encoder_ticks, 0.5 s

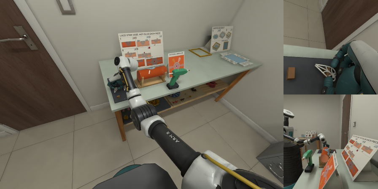R joints 67 -9 60 28 -96 -49, 677 -51 19, -4 3 -100, 44 90 1, 11, tips 18 28 107, 18 64 108, 6 44 69, -10 41 61, -22 40 55. Torso joints 196. Base. Camera 164 -32 506, 62 -27 -74, -34 -94 6
2807,1950,2727,2362,961,1490,11,18,28,107,18,64,108,6,44,69,-10,41,61,-22,40,55,196,0,0,2048

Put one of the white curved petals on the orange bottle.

2806,1962,2845,2295,878,1745,8,17,30,105,18,61,106,6,44,69,-10,41,61,-21,40,55,196,0,0,2048
